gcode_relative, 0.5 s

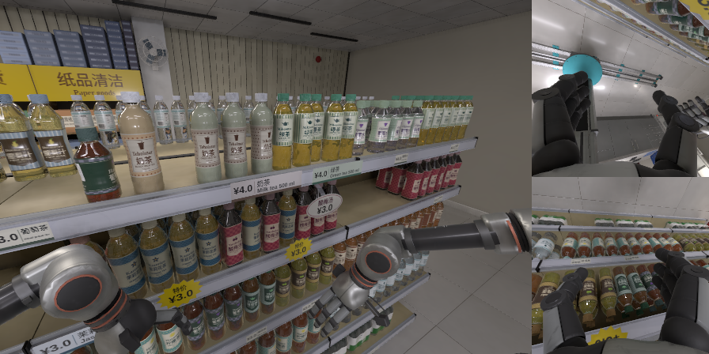R 413 -393 1103, 26 25 -93, -19 96 21, 98, tips 0 -59 145, 23 57 146, 0 57 146, -23 57 146. L 470 15 1171, -5 -33 -94, 29 -91 31, 95, tips 0 59 146, 23 -54 147, 0 -54 147, -23 -54 147. Base. Camera 132 -44 1649, 83 -44 -35, -47 -88 0

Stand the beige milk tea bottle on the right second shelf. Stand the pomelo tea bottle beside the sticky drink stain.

T1 G91 G1 X22.9 Y68.0 Z83.3 A14.5 B-12.5 C4.3 S83.1
T1 M100 (thumb) 0.0 9.6 0.7
T1 M100 (index) 0.0 -6.3 0.1
T1 M100 (middle) 0.0 -6.3 0.1
T1 M100 (ring) 0.0 -6.3 0.1
T2 G91 G1 X9.1 Y72.0 Z23.0 A-13.1 B8.3 C12.6 S86.7
T2 M100 (thumb) 0.0 -3.5 0.5
T2 M100 (index) 0.0 4.1 0.0
T2 M100 (middle) 0.0 4.1 0.0
T2 M100 (ring) 0.0 4.1 0.0
